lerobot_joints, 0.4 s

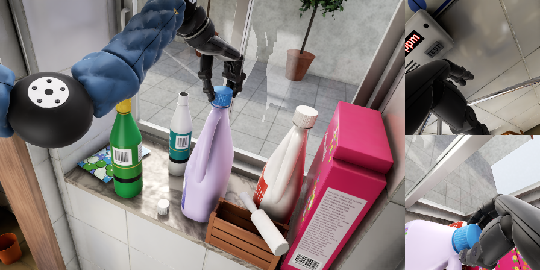R joints 52 60 -27 78 32 -84 24, 535 -629 361, -11 -25 -96, 85 -52 4, 41, tips 16 17 123, 26 74 124, 6 74 125, -14 43 56. L joints 84 53 -56 117 67 -99 55, 478 250 477, 0 0 -100, -100 0 0, 96, tips 17 13 122, 29 -106 123, 6 -107 125, -18 -107 121. Torso joints 606. Camera -23 -793 630, 78 28 -56, 40 -91 11
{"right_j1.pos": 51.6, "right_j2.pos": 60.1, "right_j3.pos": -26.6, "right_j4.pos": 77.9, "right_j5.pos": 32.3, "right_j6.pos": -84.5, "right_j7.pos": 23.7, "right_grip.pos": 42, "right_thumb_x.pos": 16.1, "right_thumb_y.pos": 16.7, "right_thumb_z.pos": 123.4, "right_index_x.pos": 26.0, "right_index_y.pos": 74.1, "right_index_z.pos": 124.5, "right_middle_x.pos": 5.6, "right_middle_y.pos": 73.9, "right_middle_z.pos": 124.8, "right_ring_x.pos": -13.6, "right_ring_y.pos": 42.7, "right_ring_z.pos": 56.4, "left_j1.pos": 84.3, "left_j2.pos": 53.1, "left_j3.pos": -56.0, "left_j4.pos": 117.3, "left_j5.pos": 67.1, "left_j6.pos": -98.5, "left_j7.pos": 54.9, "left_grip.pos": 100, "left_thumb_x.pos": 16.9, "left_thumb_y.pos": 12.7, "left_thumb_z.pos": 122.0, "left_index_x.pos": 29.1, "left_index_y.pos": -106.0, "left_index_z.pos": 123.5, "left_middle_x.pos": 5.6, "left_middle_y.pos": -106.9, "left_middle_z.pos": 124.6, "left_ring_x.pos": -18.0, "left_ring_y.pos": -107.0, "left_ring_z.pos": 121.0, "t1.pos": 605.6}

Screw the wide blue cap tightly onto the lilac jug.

{"right_j1.pos": 64.7, "right_j2.pos": 46.5, "right_j3.pos": -32.2, "right_j4.pos": 59.9, "right_j5.pos": 10.1, "right_j6.pos": -102.5, "right_j7.pos": 48.2, "right_grip.pos": 27, "right_thumb_x.pos": 19.0, "right_thumb_y.pos": 30.9, "right_thumb_z.pos": 121.4, "right_index_x.pos": 25.1, "right_index_y.pos": 67.6, "right_index_z.pos": 123.4, "right_middle_x.pos": 5.6, "right_middle_y.pos": 67.5, "right_middle_z.pos": 122.8, "right_ring_x.pos": -13.5, "right_ring_y.pos": 42.8, "right_ring_z.pos": 56.4, "left_j1.pos": 84.3, "left_j2.pos": 53.2, "left_j3.pos": -56.0, "left_j4.pos": 117.3, "left_j5.pos": 67.1, "left_j6.pos": -98.5, "left_j7.pos": 54.9, "left_grip.pos": 100, "left_thumb_x.pos": 16.9, "left_thumb_y.pos": 12.7, "left_thumb_z.pos": 122.0, "left_index_x.pos": 29.1, "left_index_y.pos": -106.0, "left_index_z.pos": 123.5, "left_middle_x.pos": 5.6, "left_middle_y.pos": -106.9, "left_middle_z.pos": 124.6, "left_ring_x.pos": -18.0, "left_ring_y.pos": -107.0, "left_ring_z.pos": 121.0, "t1.pos": 605.7}
